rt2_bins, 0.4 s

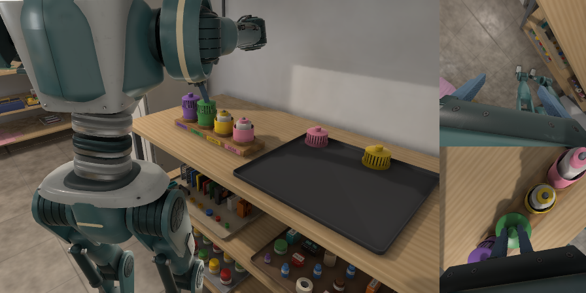R 528 -132 146, 8 -28 -96, -96 -28 0, 21. L 302 284 257, 0 0 -100, 0 -100 0, 110. Base. Camera -576 -379 502, 88 16 -45, 16 -99 -2

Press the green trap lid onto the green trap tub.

0 128 129 126 128 128 128 255 128 128 128 128 128 128 0 128 128 128
